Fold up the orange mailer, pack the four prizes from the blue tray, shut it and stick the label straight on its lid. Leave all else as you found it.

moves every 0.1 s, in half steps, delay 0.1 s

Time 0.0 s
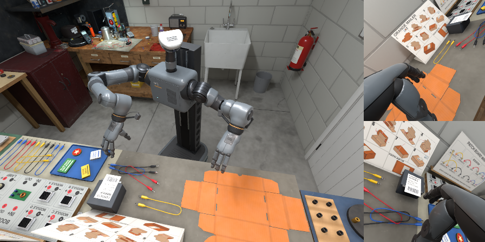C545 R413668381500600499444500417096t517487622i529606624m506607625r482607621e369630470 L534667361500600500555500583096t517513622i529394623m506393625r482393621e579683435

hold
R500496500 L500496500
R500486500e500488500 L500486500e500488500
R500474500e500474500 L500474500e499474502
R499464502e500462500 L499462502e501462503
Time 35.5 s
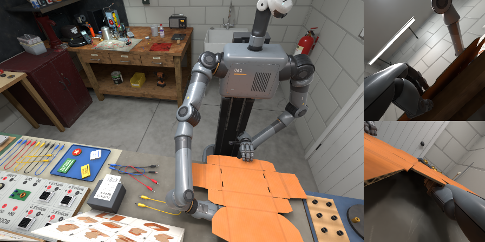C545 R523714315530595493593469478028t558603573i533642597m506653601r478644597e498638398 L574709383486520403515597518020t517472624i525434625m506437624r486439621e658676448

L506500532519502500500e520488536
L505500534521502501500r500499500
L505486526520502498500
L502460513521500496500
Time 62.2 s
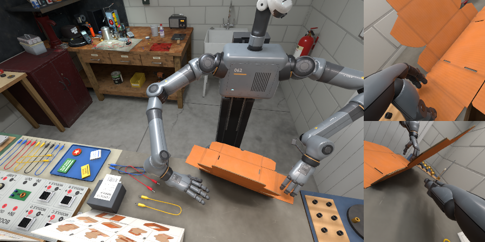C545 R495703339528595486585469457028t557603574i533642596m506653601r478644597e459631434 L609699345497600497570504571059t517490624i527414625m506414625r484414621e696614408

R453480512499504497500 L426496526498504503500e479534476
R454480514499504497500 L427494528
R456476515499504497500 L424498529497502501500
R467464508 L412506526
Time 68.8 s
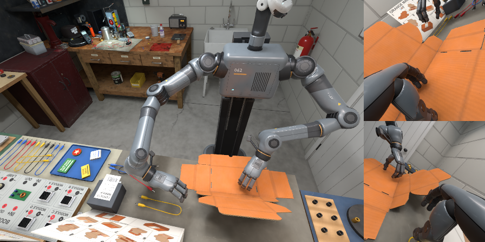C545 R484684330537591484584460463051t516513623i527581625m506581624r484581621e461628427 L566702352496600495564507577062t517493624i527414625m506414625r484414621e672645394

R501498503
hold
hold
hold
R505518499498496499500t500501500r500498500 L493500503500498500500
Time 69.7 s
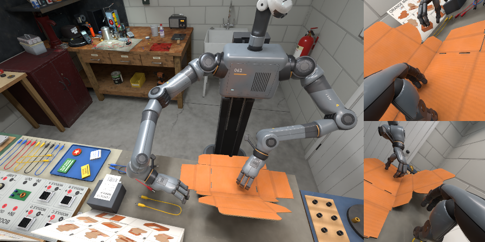C545 R487689330539591484584458467046t517517623i526579625m506580624r485579621e464630423 L563702353496600495562507578062t517493624i527414625m506414625r484414621e669647394

R516536496499494497500t500504500i500495500m500495500r500495500 L482502510500496500500
R529528499498496499500t500501500i500495500r500496500 L490510505
R542518500t500499501i500497501m500496501r500495500 L496518502
R549514499m500495500 L502522501
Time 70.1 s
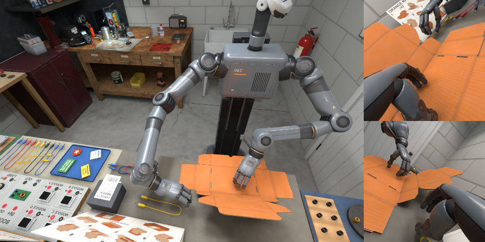C545 R491697329542590486585456471034t517523623i526573624m506575624r485574621e469635419 L560703355496600495560507580062t517493624i527414625m506414625r484414621e666650393

R547512500t500501500i500499500m500499500r500499500 L503526502e500504504
R530506511t500509498i500495498m500497499 L503528502t500499500e500506504
R512498523t500497500i500502500m500502500r500503500 L504528500t501499500e502508508
R501494529i500504500m500501500r500502500 Le503510511
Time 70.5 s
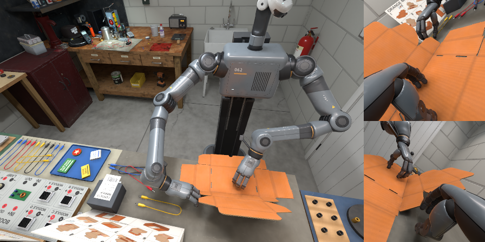C545 R500699330541590486585456471029t517525623i526569624m506572624r485571621e468637422 L559704355496600495560506579063t516493624i527414625m506414625r484414621e665650393

R499494529t500493501i501506501m500503500r500502500
R500498528t500494500i501507500m500504500r500503500 Lt502498500
R500502528t500496500r500503500e481490528
R505506543501502498500i500504500e475488541 L507526500496498502500
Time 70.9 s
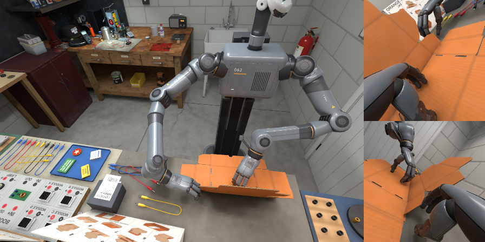C545 R500697336541590485585456471037t517520623i526575625m506574624r485574621e463635429 L559704355497600496561505579063t516493623i527414625m506414625r484414621e665650392

R509510559500506496500e470488561
R511510567499506495500 Lt502498501
R515508565499506497500t500502500i500499500m500498500r500498500 L503526502
R532508552503508502500t500503500m500499500 Lt502497502
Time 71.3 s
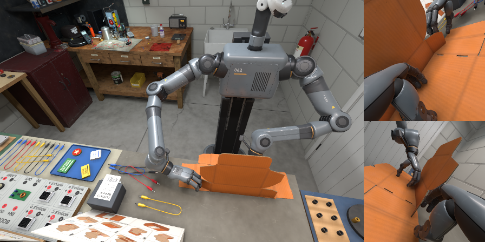C545 R501698348543589483583454468042t517518623i526577625m506576624r485576621e457633441 L560704355496600496560505580064t517494623i527414625m506414625r484414621e665650393

R552508534506508509500t501511499i500496500m500497500r500496500 L507526497t503494502
R562508526506508513500t502522495i499490498m500494498
R557502518505510515500t502525493i499487497m500492498r500496500 L508526498t503491501
R549500508508510514500t502527490i499484496m500490498r500496500e492460490 Lt503490501
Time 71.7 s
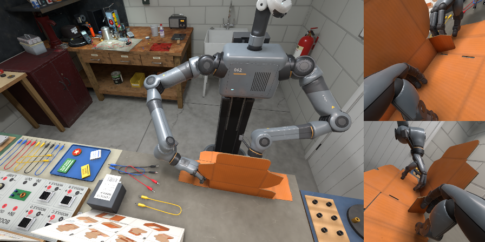C545 R510700357537591483583459461027t518529622i526571624m506573624r485572621e454628449 L559704355497600496560505580067t517497624i527414625m506414625r484414621e665650392

R547498496508508514500t501517494m500492499r500496500e496460472 Lt502490500
R541500490509508517500t501511496i499491498m500493499e500466465 Lt503490500
R541502487509510517500t501505499r500495500 Lt503489500
R544504477509512517500t500499502i500496500m500498501
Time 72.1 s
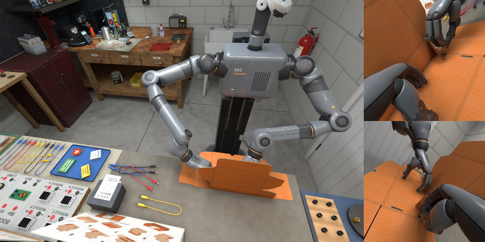C545 R519700358525596487583471453000t519550616i525560622m506561622r486566621e453620444 L560704355497600496560505580065t517496624i527414625m506414625r484414621e665650393

R549506469510514515500t499493504i500499501m500501502 L502526497t502489500
R549504462505514510500t498480507i500504503m500504503 Lt502489500
R539504458503512507500m500503502 Lt503488500
R520504470t499488503i500503501
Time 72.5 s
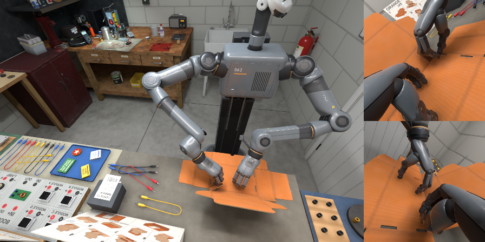C545 R529700353514599490581483443001t518543620i525560623m506561623r486562621e455618434 L560704355497600496560505580065t517495623i527414625m506414625r484414621e665650393

R503498488t500494501i500502500m500502500r500503500 L502526497t502487500
R489470507t500496500i500503500m500503500r500505500
R484440518t500497500i500502500 Lt502486500
R487430518t500496500i500504500m500504500r499506500
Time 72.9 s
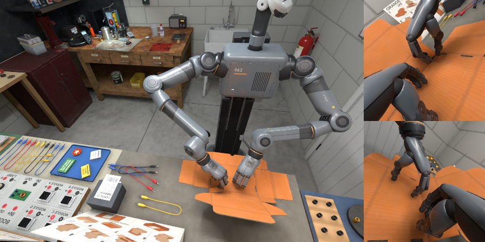C545 R531698351512599491579484441018t517530623i525564625m506564624r486564621e456619433 L560704356497600496560505580065t517495623i527414625m506414625r484414621e665650393

R492434514t500498500i500502500r500504500 Lt503485501
R493438512t500495500i500505500m500505500r500504500
R492442509 Lt503485501
R495466504r500501500 Lt503484500
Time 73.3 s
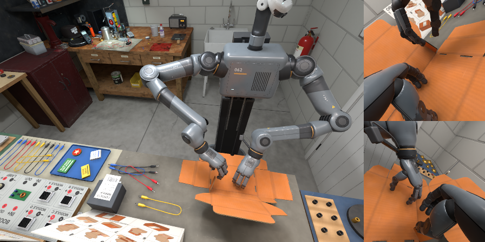C545 R529682355512599490579484441025t516526623i525568625m506568624r485570621e453609440 L560704356497600496560505580064t516495624i527414625m506414625r484414621e665650393

R498490499
hold
hold
R497504493 Lt504484500
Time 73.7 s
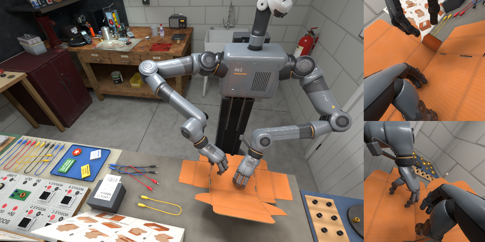C545 R529677357512599490579484441031t516523623i526570625m506571625r485571621e452606441 L560704356497600496560505580064t516494624i527414625m506414625r484414621e665650393

Lt504483499
R481504508498498496500t500498500i500502500m500502500r500502500 L502520497496500502500t501495500r500502500
R450504533495492490500e491476553 L502510501496502502500t501492500i500504500m500502500
R427504552493488484500t500497500i500503500m500503500r500503500e489474580 L501498505493504503500t501484499i499509499m500505499r500503500
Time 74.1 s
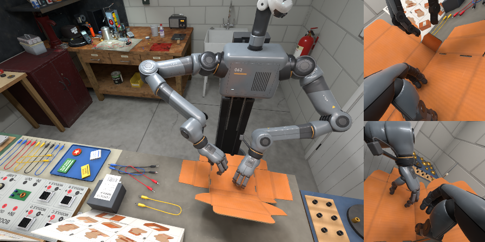C545 R528678357513599490579483442032t516523623i526571625m506571625r485571621e452605443 L560704356497600497561504579062t517493624i527414625m506414625r484414621e665650393

R422504560491486483500e494480580 L501486510493506503500t501473497i499515499m500509499
R424502564491484483500t500496500i500503500m500503500r500503500e499478567 L500476512496506502500i499513499m500509499r500503500
R425502562491484483500e503472553 L503472511499506502500t499509501i500496501m500500501
R437500551490486485500e504476535 L506478513496502502500t499516502i501492501m500498501r500503500
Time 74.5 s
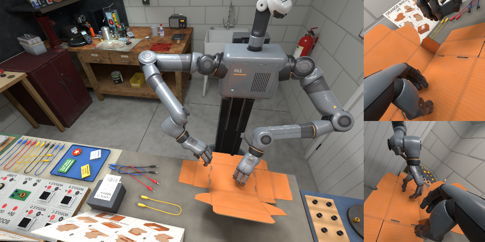C545 R512678370526596485582470451038t516520623i526574625m506574625r485575621e451599459 L560702358496600495564506577029t518471622i526428624m506422624r484417621e667649393

R466500526 L509486524489492507500
R490500508499496497500 L511492537481484512500t500504500i500499500m500501500r500503500
L513494541478482513500
L513496541478482513500t500498500m500501500r500502500
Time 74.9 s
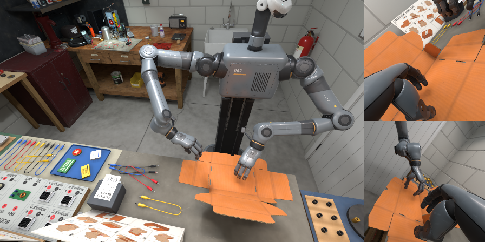C545 R504678376533593483583462458041t516517623i526575625m506576625r485576621e451596464 L562698362492599487560515579049t517486624i527421625m506420625r484420621e671651398

L511496539478482513500t500494500i500503500m500501500e508530545
L508496540479482511500t500499500i500501500r500502500e505526543
R497502501 L507494539481482512500t500494499i500504499m500502499r500502500e501528545
L510496538480482514500t500499500i500502500m500501500r500501500e500528547
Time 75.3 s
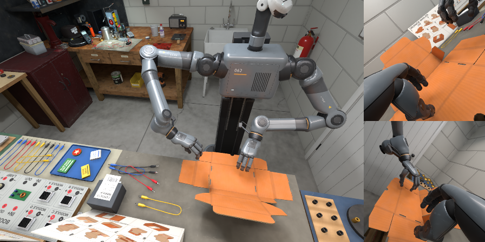C545 R504678376533593483583463458041t516517623i526575625m506576625r485576621e451596464 L564696370486594470547533582043t517482624i526423625m506421625r485422621e673658408

L511496539478482513500t500498500i500502500r500502500e497526543
L510500541477484512500t500493499i500505500m500503500r500503500e494524541
L508510549473486507500t500500501i500502500e491524539
L505518557467490504500t500496500i500503500m500502500r500503500e486526536
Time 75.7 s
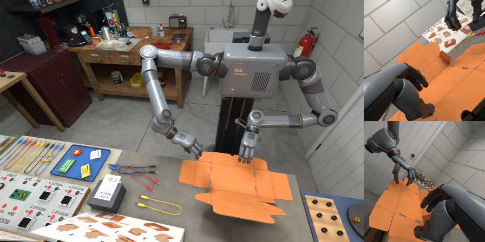C545 R504678376533593483583463458041t516517623i526575625m506576625r485576621e451596464 L566695378482587453532550580038t517479623i526426625m506423624r485424621e673663418

L503522560466492503500t500503500i500499500r500501500e480524533
L503522560466492503500t500499500i500501500r500502500e477524530
L504522559466492503500t500496499i500503499m500501500e474524528
L503520549472494504500t500501500i500501500m500503500
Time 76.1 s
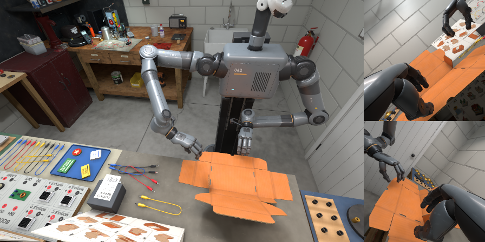C545 R504678376533593483583463458041t516517623i526575625m506576625r485576621e451596464 L567698391484571432525570567035t517478623i526428625m506425624r485427621e669668425

L501510526t500497500i500502500m500501500
Lt500503500i500499500m500502500
L501500498500500500500t500502500i500499500
hold
